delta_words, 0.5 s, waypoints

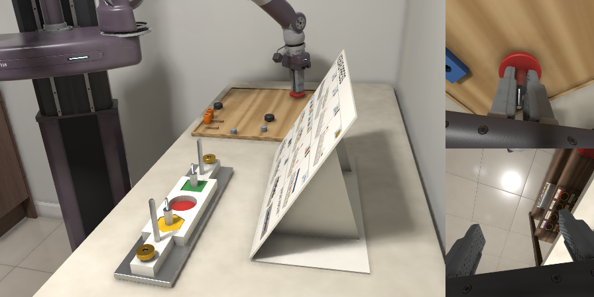R -490 154 746, 0 100 0, 98 0 22, 94. L 237 422 1373, 9 99 6, -50 0 87, 15. Base. Camera 465, -2 42 91, 100 6 0

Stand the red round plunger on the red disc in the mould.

R near 1 tipaway 0 L left 29 up 43 near 172 cw 8 close 15 B500500500
